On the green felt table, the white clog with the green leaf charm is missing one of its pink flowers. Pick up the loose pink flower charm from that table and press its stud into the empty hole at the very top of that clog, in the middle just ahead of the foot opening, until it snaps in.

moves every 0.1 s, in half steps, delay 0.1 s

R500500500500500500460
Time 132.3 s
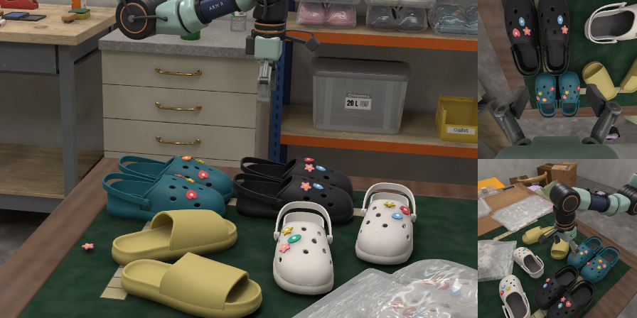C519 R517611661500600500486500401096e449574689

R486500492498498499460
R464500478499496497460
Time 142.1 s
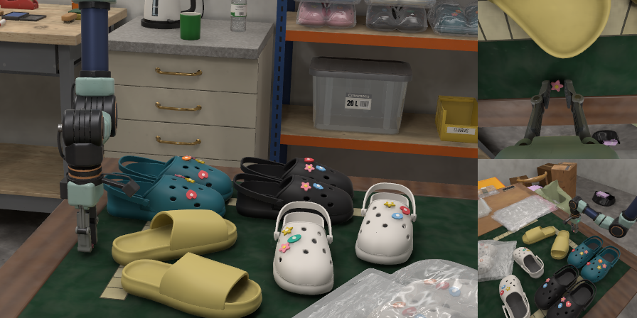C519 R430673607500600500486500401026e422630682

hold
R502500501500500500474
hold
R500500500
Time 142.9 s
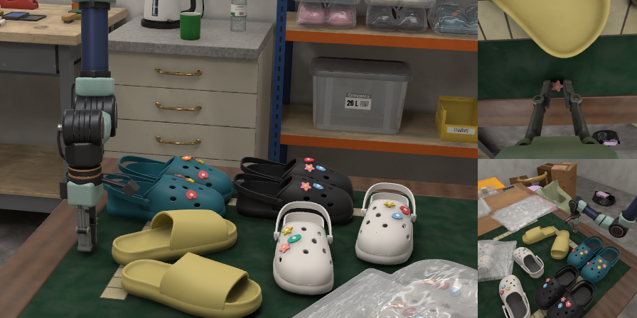C519 R430673607500600500486500401022e422630682

hold
R500474500497500501500
R500444500494500499500
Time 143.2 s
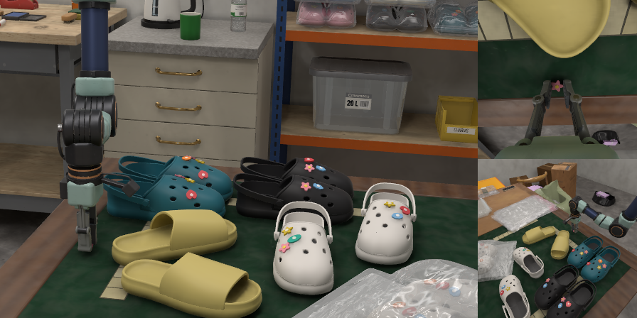C519 R430671607500600499486499401022e422630682

R506420497483500497500
R514414496471500498500
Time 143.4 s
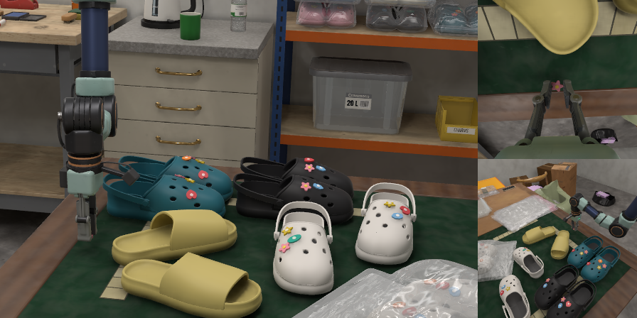C519 R430665607501600496486496401022e422630682

R531408494466498495500
R548410493467494493500
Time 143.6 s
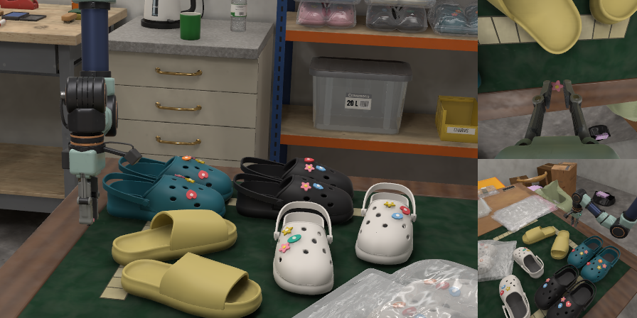C519 R433653606502598481486482403022e422631685

R570420486473486494500
R587436485480480495500
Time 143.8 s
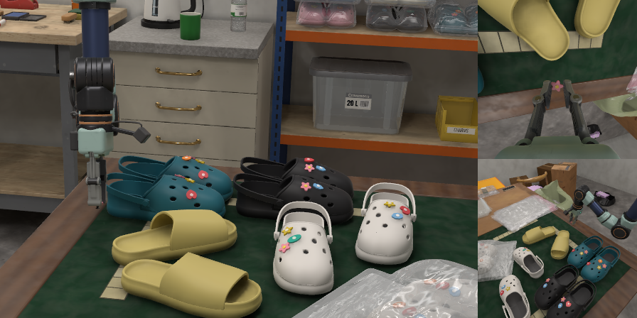C519 R437646605504596473488474404022e423631685

R601458484487474495500
R608472483493472496500
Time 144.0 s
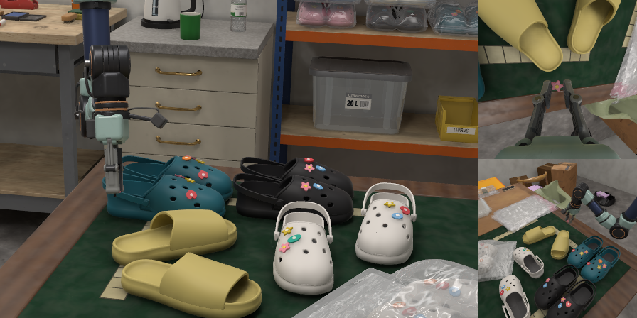C519 R447641604507594468495468405022e425631683

R612482485499472497500
R615486484501474498500
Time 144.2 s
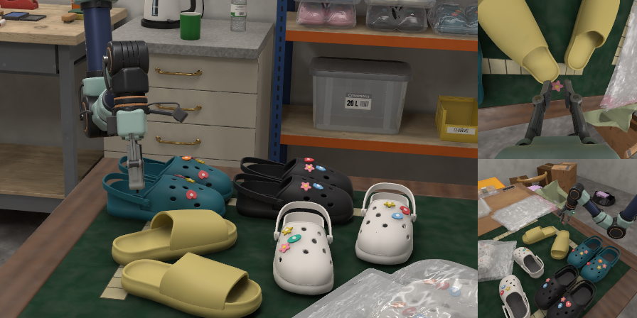C519 R458638602511594467505467406022e428630680

R615488484503474499500
R616488485504472500500
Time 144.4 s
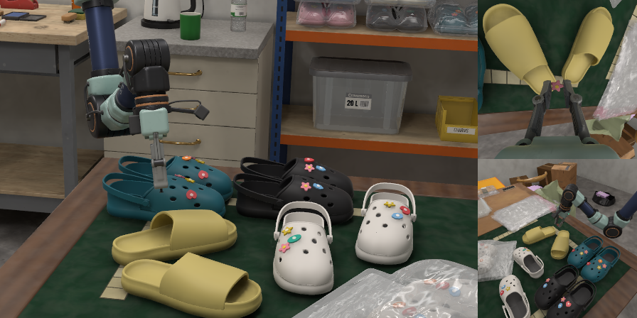C519 R469637601514594469513467406022e432628675

R616488485505472503500
R614488486506472506500
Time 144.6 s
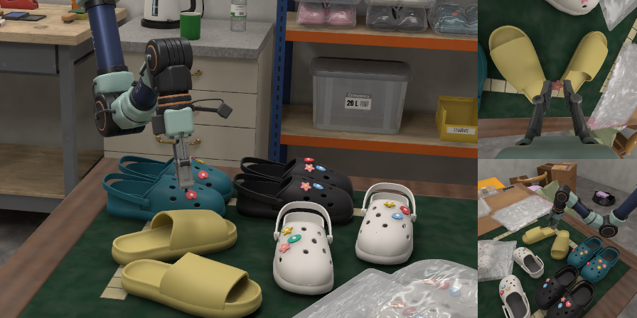C519 R481636599516595472522469407022e438625670

R615488487509472508500
R611488487511474509500
